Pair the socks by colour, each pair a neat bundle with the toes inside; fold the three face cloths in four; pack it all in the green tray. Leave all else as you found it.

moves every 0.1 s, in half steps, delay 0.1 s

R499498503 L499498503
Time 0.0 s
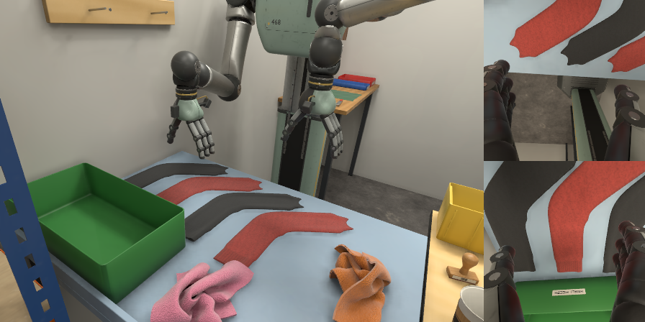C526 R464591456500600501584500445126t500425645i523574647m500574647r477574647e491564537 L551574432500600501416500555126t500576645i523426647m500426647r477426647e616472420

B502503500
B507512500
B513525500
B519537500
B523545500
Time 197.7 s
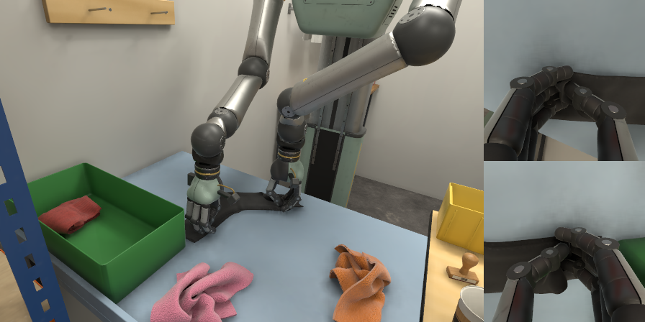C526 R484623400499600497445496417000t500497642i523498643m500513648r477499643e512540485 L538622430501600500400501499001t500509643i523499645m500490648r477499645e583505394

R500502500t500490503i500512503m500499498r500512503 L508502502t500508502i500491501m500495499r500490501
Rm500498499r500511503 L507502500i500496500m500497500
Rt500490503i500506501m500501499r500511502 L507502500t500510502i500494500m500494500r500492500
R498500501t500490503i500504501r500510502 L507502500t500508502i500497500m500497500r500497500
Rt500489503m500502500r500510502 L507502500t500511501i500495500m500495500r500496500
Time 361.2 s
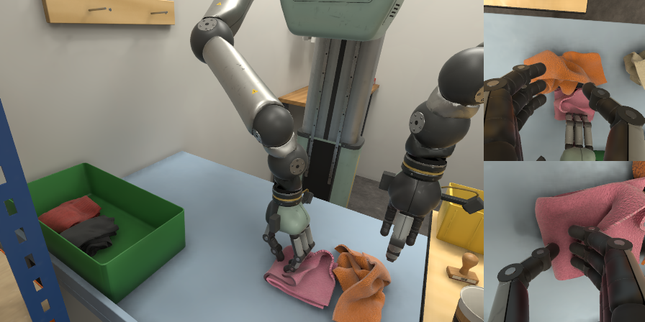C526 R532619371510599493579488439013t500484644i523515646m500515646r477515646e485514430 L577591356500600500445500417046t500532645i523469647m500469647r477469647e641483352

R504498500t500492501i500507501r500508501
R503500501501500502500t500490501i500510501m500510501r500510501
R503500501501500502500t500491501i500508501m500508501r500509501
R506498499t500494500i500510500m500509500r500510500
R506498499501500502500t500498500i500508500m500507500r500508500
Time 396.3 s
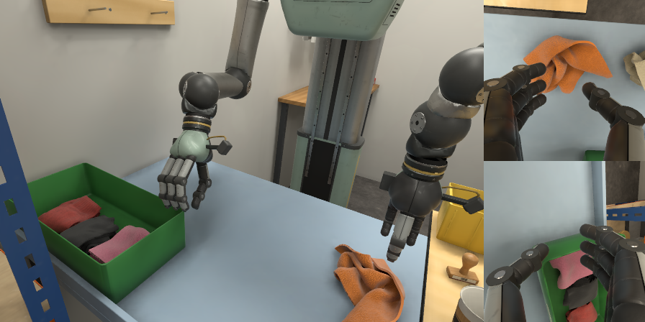C526 R478589377494586450446455429040t500471645i523528647m500528647r477528647e498549491 L577591356500600500445500417046t500532645i523469647m500469647r477469647e641482352

R583504514498494480500e557506501
R581506515498494480500e563504500
R580510518499494482500e560502504
R579512520498494480500e557498506
R579512523499494479500
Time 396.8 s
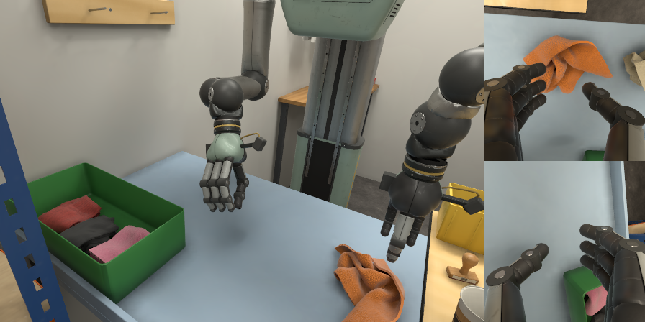C526 R501591381510585448443462427040t500471645i523528647m500528647r477528647e513551494 L577592355500600500445500417046t500532645i523469647m500469647r477469647e641483352

R579514523499494479500
R579516523499494479500
R579516523500494481500
R578516521503494482500
R575520521508494482500e524496497
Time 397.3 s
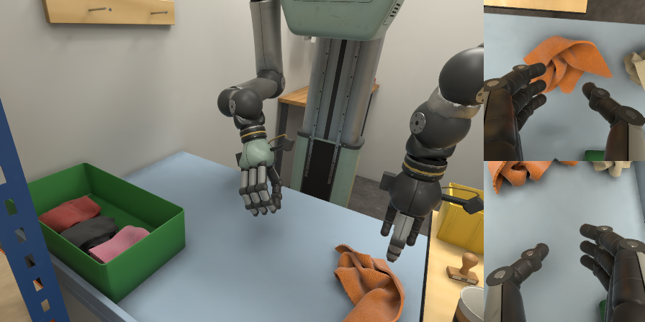C526 R523595387528581449441473424040t500471645i523528647m500528647r477528647e527549497 L577592356500600500445500417046t500532645i523469647m500469647r477469647e641483352

R576522522509494481500e506498494
R574526523509492481500e495500496
R572528523510492482500e490502494
R567528523510492482500e496502493
R562526522509494483500e508500490
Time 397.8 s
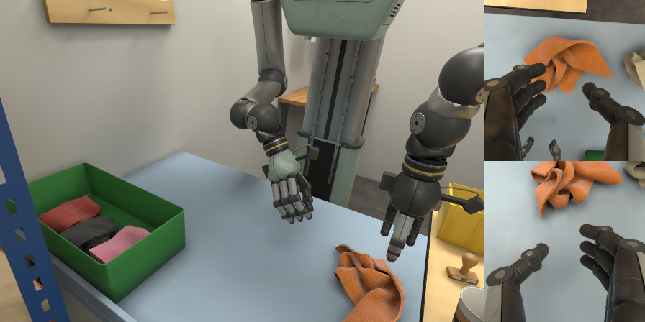C526 R543602392545579459442490419040t500471645i523528647m500528647r477528647e529549498 L577592356500600500445500417046t500532645i523469647m500469647r477469647e641482352

R552522518508496486500e509498492
R539516514506496490500e496500493
R517506509e490502494
R503502505
hold
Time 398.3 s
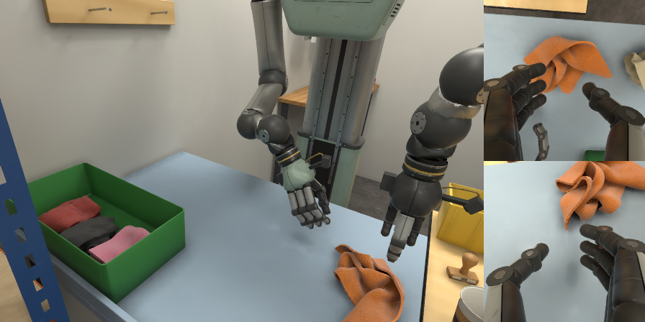C526 R554607395553577464445500417040t500471645i523528647m500528647r477528647e529549497 L577592356500600500445500417046t500532645i523469647m500469647r477469647e641483352

hold
R504502500499502498500
R509508495498506497500
R512514493497510495500
R515518491496514493500
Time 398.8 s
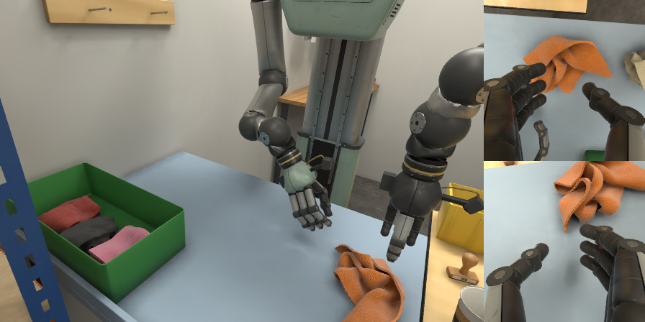C526 R555608394554576463443500418040t500471645i523528647m500528647r477528647e529549498 L577592356500600500445500417046t500532645i523469647m500469647r477469647e641483352

R519522489494516494500
R521522488494516494500
R521522488495510496500
R520520483496506498500
R518518483e488502484
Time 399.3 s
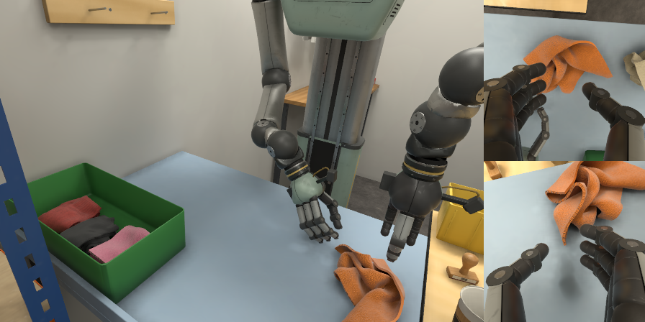C526 R560614391553571454434500425040t500471645i523528647m500528647r477528647e532548500 L577591356500600500445500417046t500532645i523469647m500469647r477469647e641483352

R518518487e476504484
R514514492e482504485
R510508494
R505504497
hold
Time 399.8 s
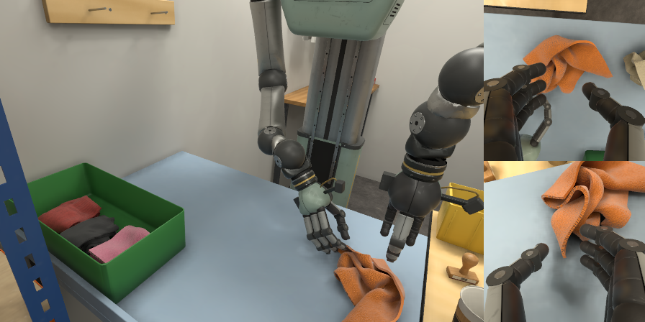C526 R564618386552571452433500426040t500471645i523528647m500528647r477528647e529549497 L577592356500600500445500417046t500532645i523469647m500469647r477469647e641483352

hold
R499498503
Rt500502500i500498500m500497500r500497500
Ri500499500m500498500r500498500
Rt500507498i500496499m500496499r500496499
Rt500502500i500497500m500498500
Rt500503499m500497499r500497499
Rt500507498i500496499m500495499r500495499
